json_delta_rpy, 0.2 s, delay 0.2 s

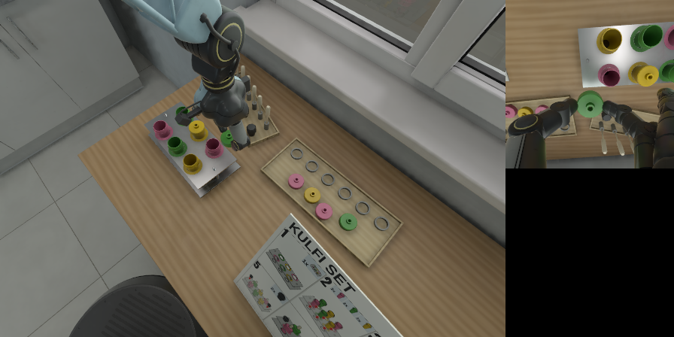R 712 -140 162, 0 -1 -100, 50 87 0, 38, tips 0 -31 176, 30 110 169, 0 30 178, -30 110 169. Base. Camera 422 -352 689, 39 20 -90, 43 -90 -2

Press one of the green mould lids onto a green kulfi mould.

{"arm": {"position": {"x": -15.2, "y": 46.7, "z": -0.2}, "rotation": {"roll": 0.2, "pitch": 0.1, "yaw": 14.5}, "grip": 0.15, "index": {"index_x": 0.0, "index_y": -3.1, "index_z": 0.7}, "ring": {"ring_x": 0.0, "ring_y": -3.8, "ring_z": 1.8}}}
